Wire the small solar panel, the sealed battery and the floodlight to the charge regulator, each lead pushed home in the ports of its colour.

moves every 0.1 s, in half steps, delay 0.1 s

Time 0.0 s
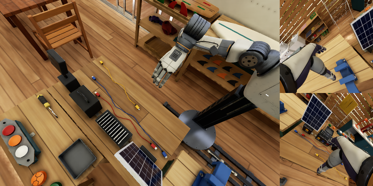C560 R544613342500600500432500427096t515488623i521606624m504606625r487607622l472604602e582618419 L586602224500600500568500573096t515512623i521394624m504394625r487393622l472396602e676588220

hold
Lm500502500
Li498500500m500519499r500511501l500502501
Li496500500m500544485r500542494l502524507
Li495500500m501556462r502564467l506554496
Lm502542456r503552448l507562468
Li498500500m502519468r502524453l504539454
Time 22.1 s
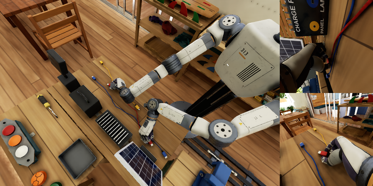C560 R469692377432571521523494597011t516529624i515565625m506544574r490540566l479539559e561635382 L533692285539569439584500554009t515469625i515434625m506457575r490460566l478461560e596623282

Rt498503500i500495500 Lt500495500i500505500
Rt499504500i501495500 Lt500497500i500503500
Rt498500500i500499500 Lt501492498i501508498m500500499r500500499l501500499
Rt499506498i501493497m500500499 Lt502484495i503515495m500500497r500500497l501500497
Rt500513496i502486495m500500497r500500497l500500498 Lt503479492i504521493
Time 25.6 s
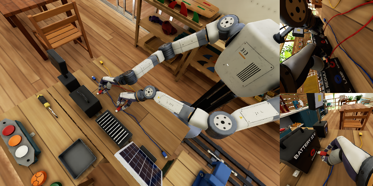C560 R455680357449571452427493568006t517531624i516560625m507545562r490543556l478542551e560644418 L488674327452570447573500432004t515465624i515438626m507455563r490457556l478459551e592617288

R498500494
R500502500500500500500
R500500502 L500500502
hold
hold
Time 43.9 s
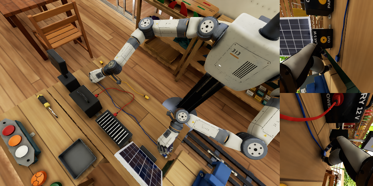C560 R436692390451572550429500430008t515531624i516563625m506543574r490540566l478539560e525621441 L554681268525569432594500534018t515476625i515429625m506456574r490460566l479460559e640641273

Rt499501500i500496500
R500500500t500503499i500497499
Rt501511497i502490497m500500498r500500497l501501498
Rt502518494i503484494m500500497
Rt502518494i503484494m500500497r500500497l501501497
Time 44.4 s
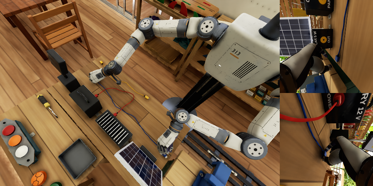C560 R436692390451572549429500430005t515532624i516561625m506543573r490540565l479539559e525621440 L554681268525569432594500534018t515476625i515429625m506456574r490460566l479460559e640641273

Rt502518494i503483493m500500497r500500497l501500497
Rm500500497r500500497
Rm500500497r500500497l500500498
Rm500500497r500500497l500500498
hold
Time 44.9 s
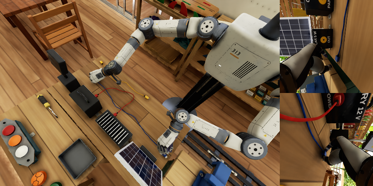C560 R436692390451572549429500430004t515533624i517560625m506543568r490540560l479540554e525621441 L554681268525569432594500534018t515476625i515429625m506456574r490460566l479460559e640641273

Ri501483494m500500497r500501497l500501498
R502498502
R506486512m500500497l500501498
R511470522500498500500
R505468528500488500500m500501498r500501499l500501499
R497476528500476500500
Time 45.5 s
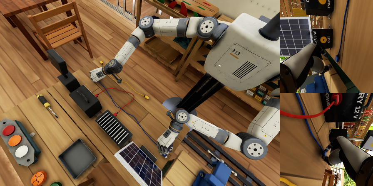C560 R437688392451572549430500429004t515533624i516560625m507543564r490541557l478541552e526617446 L554681268525569432594500534018t515476625i515429625m506456574r490460566l479460559e640641273

R487486527500468500500
R481494523500464500500t503518494m500501500r499501499
R477500521500464498500
R477502519500464498500
R481506515498466498500
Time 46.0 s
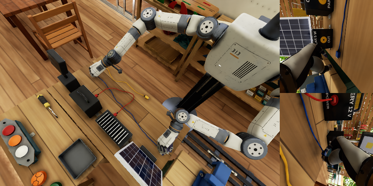C560 R433686398439572533453501412005t516533624i516560625m507545563r490542556l478542551e527610451 L554681268525569432594500534018t515476625i515429625m506456574r490460566l479460559e640641273

R483508515500468500500
R486512507498474500500
R490512500498480500500
R492506504500486500500
R492504510502490500500
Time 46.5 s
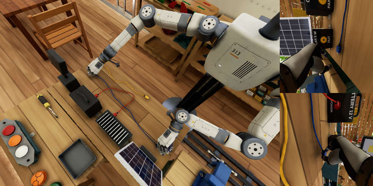C560 R429688399433572517475500403005t516533624i516560625m507545563r489542556l478542551e523604447 L554681268525569432594500534018t515476625i515429625m506456574r490460566l479460559e640641273

R494506510500490500500
R496508506500488500500e487486477
R496514506500490500500e487496477
R494522504502492500500t501515495i503485495r500501500e489510476
R498522504502494498500t500506498i501494498e497512486
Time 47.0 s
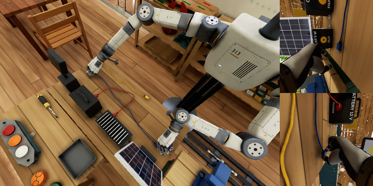C560 R427689401431572512483500401005t516533624i516560625m507545563r489542556l478542551e520601442 L554681269525569432594500534018t515476625i515429625m506456574r490460566l479460559e640641273

Rt500499500i500501500r500499500e500506494
Rt500497500i499503500r500499500
Rt500496500i499504500
Rt500492500i500508500m500498503r500500503l501498502
Ri500507500m500499503r500499504l501498503
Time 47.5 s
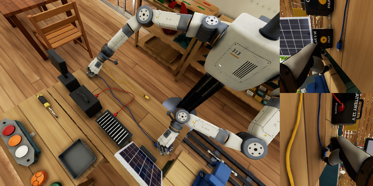C560 R427692401432572510486500401010t516530624i515563625m507545563r490542556l478542551e520603440 L554681268525569432594500534018t515476625i515429625m506456574r490460566l479460559e640641273

Rt499496500m500499507r500497505l500498506
Ri500501500m500500506r500499506l500499505
Rm500500506
Rm500500505r500501503
Rm500500502r500500502l501500502
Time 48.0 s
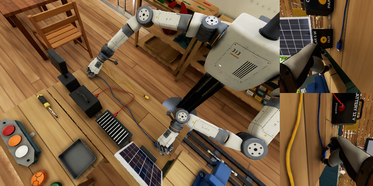C560 R427692401432572510486500401018t515524624i515570625m507544571r490540564l478539558e520603440 L554681268525569432594500534018t515476625i515429625m506456574r490460566l479460559e640641273

Rm500500502
hold
Rr500500501
hold
R500494500
R502476502498504500500
R502462502498510496500
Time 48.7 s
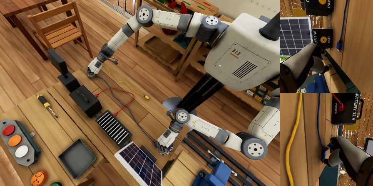C560 R427691401432572510485501401018t515524624i515570625m507543574r490540566l479539560e520603440 L554681268525569432594500534018t515476625i515429625m506456574r490460566l479460559e640641273

R502466500498522490500
R500480498495532484500
R500490498493536482500
R498492498493536482500
R498490500491536484500
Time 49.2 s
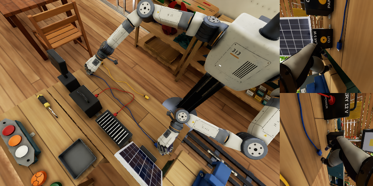C560 R427685402444580522463499407018t515524624i515570625m507543574r490540566l479539560e520596442 L554681268525569432594500535018t515476625i515429625m506456574r490460566l479460559e640641273

R498488500491536486500
R500490502489536484500e498494496
R500492500489536484500e500508506
R500494502489536484500e504516510 Le500504500
R498492502488538488500
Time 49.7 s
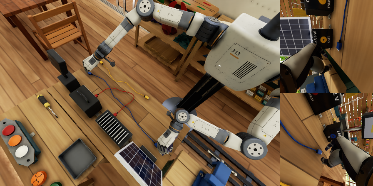C560 R428683402465589530434499425018t515524624i515570625m507543574r490540566l479539560e519593439 L554681268525569432594500534018t515476625i515429625m506456574r490460566l479460559e640641273

R498490504486538489500e504516508 Le500500502
R500492504486536491500e504516508
R500492506486536491500e504512506
R500492504484536491500
R500494504484536493500
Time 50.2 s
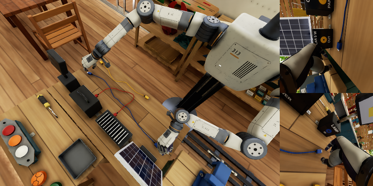C560 R429681403483595526413498451018t515524624i515570625m507543574r490540566l479539560e519596441 L554681268525569432594500534018t515476625i515429625m506456574r490460566l479460559e640641274

R500494504484536493500
R502492504484536495500
R502492506484536497500
R502494506482536497500
R504494506482536497500
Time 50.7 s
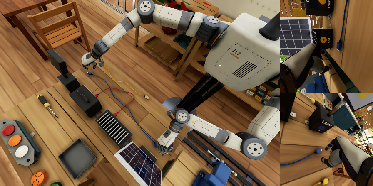C560 R430680404495599514402497481018t515524624i515570625m507543574r490540566l479539560e519596441 L554681268525569432594500534018t515476625i515429625m506456574r490460566l479460559e640641274

R504494506482536499500
R504494506482536501500
R504496506482536503500
R506496506482536503500
R506496502482536503500
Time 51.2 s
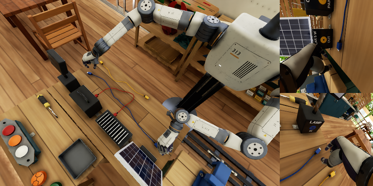C560 R431679405497600501401497510018t515524624i515570625m507543574r490540566l479539560e520596443 L554681268525569432594500534018t515476625i515429625m506456574r490460566l479460559e640641274

R506496500482536505500
R502498498484536507500
R500500496484536507500
R498502494484534509500e494500490
R498502494484536509500
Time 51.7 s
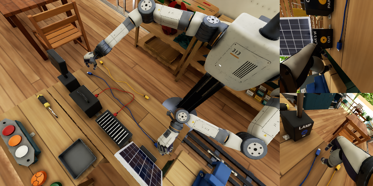C560 R431678404489599487410496544018t515524624i515570625m507543574r490540566l479539560e521597443 L554681268525569432594500534018t515476625i515429625m506456574r490460566l479460559e640641274

R498500494484536511500
R500502494484536511500
R500504494486536513500
R498504492486536513500
R498504492489536514500
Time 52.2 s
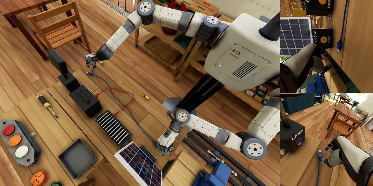C560 R430678402476595480427495568018t515524624i515570625m507543574r490540566l479539560e520597441 L554681268525569432594500535018t515476625i515429625m506456574r490460566l479460559e640641273

R498504494489536514500
R500502492491536514500
R500504494491538514500e489506468
R500504492493536516500
R498504492493536518500
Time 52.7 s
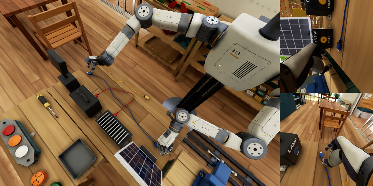C560 R429679400456588483456495589018t515524624i515570625m507543574r490540566l479539560e517600433 L554681268525569432594500534018t515476625i515429625m506456574r490460566l479460559e640641273

R498506492495536516500
R498506492495536518500
R498506492497536518500
R498506492499536518500
R498506490499536518500
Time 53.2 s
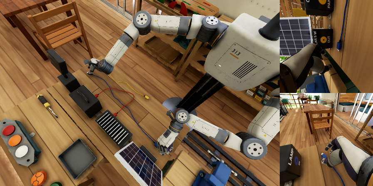C560 R428680399441580495483494598018t515524624i515570625m507543574r490540566l479539560e515604425 L554681268525569432594500534018t515476625i515429625m506456574r490460566l479460559e640641273

R500508490501536518500e498538440
R498508490501534518500e508560452
R500508494501530514500e514572461
R502508502500520508500e511550476
R502504502502508504500e506520488
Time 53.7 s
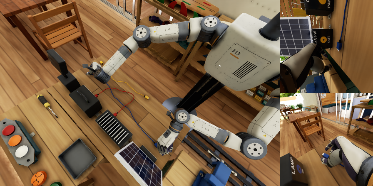C560 R428682398431571513513494599018t515524624i515570625m507543574r490540566l479539560e516616412 L554681268525569432594500534018t515476625i515429625m506456574r490460566l479460559e640641273

hold
R500498500
hold
hold
hold
L483490517500494500500
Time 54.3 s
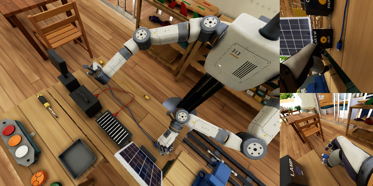C560 R428682398431570515515493599018t515524624i515570625m507543574r490540566l479539560e517618411 L554681268525569432594500534018t515476625i515429625m506456574r490460566l479460559e640641273

L465482535500488500500
L452478552500482500500e428488553
L452486554500482500500e426478553
L462504542500484500500e438476545
L475522525500488500500e459488536
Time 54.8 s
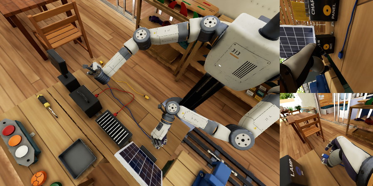C560 R428682398431571515515493599018t515524624i515570625m507543574r490540566l479539560e517618411 L545678278533569436589500545018t515476625i515429625m506456574r490460566l479460559e628639282

L490522508500492500500
hold
hold
hold
hold
hold
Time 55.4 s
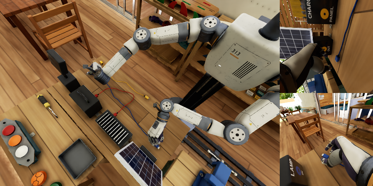C560 R428682398431570515514493599018t515524624i515570625m507543574r490540566l479539560e517618411 L544681280536569438587500550018t515476625i515429625m506456574r490460566l479460559e622638287

hold
L494520498500488500500
L492540494500478500500
L492546496500476500500
L496538498500482502500t500494500i500504500
L498532500500490502500
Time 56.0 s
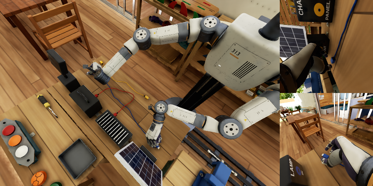C560 R428682398431571515514493599018t515524624i515570625m507543574r490540566l479539560e517618411 L542689280544570444579500562017t515475625i515430625m506456574r490460566l479460559e618639295

L500524500i500504500
L500514500t500495500i500505500
L500504500500500500500t500496500
Lt500495500i500505500
L500500500t500495500i500505500
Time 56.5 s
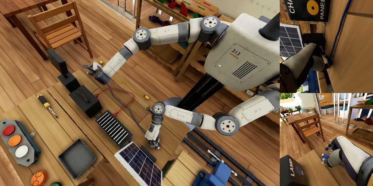C560 R428682398431570515514493599018t515524624i515570625m507543574r490540566l479539560e517618411 L543692280545570444578500563006t515468625i516436626m506456574r490460566l479460559e617640298

Lt500499499i500502499
Lt501492497i501508497m500500499r500500499
Lt501485495i502514495m500500497r500500497l500500497
Lt502481493i503517494
Lm500500497r500500497
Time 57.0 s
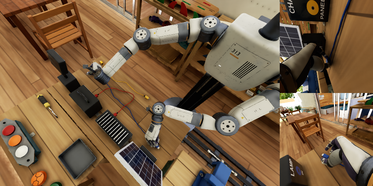C560 R428682398431570515514493599018t515524624i515570625m507543574r490540566l479539560e517618411 L543692280545570444578500563004t515466624i516438625m506456572r490460564l479460558e617640298

Lm500500497r500500497l501499498
Li502517494m500500497l501499498
Lm500500497r500500497l501499498
hold
L498496502500502500500m500500497r500499497l500500498
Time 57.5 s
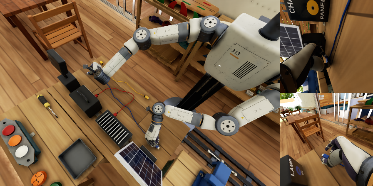C560 R428682398431570515514493599018t515524624i515570625m507543574r490540566l479539560e517618411 L543692280545570444578500563003t515465624i515438625m506456568r490460560l479459554e617640298

L494478506500508500500
L488458512500518500500
L483454523500528500500m500500497r500499498l500499498
L477462529500534500500
L469472535500538500500e501484480
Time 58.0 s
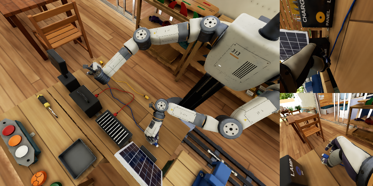C560 R428682398431570515514493599018t515524624i515570625m507543574r490540566l479539560e517618411 L539685283536570438586500551003t515465624i515438625m506456564r490459557l478459552e619639294

L465476537500538500500m500499499r499499499
L466480539500538500500
L466484539500538500500
L465486537500538500500
L465486537500540500500
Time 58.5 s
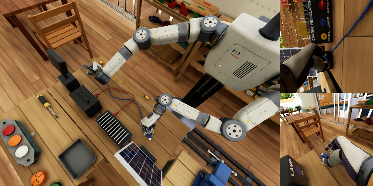C560 R428682398431570515514493599018t515524624i515570625m507543574r490540566l479539560e517618411 L530680292514569429598500520004t515465624i515438625m506455563r490458556l478458551e619636290

L465488537500540500500
L465490537500538500500
L464490540502538500500
L463490538502538500500e494482492
L463490536500538500500
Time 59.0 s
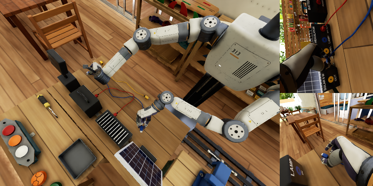C560 R428682398431570515514493599018t515524624i515570625m507543574r490540566l479539560e517618411 L519676303488570429598500482004t515465624i515438625m506455563r489458556l478458551e618632288

L463492536500538502500
L461492536502540502500
L461492534502540500500
L461492534500540500500
L459494532500538500500
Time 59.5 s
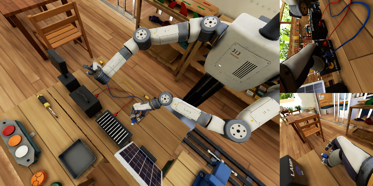C560 R428682398431570515514493599018t515524624i515570625m507543574r490540566l479539560e517618411 L509675311467570437588500453004t515465624i515438625m506455563r489458556l478458551e616629287

L459496526500538500500
L461498516502534500500
L468498501502522500500
L480498491
hold
